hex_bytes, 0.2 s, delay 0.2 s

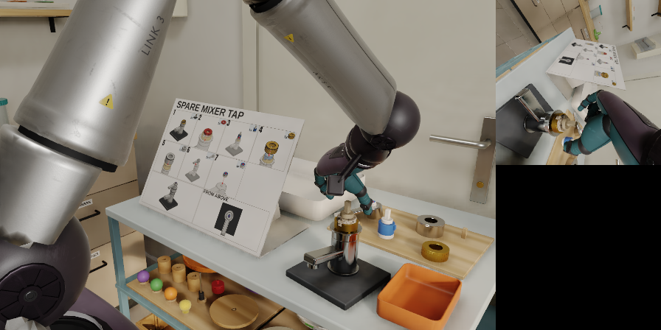R 173 306 692, 36 86 37, -67 -3 74, 44, tips 15 5 125, 15 84 125, 6 44 74, -10 40 66, -22 40 60. Base. Camera 462, 0 32 95, 100 1 0

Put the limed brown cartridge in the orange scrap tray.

800800800800800800A907FF812801800800800800800800800800800800800800800800800
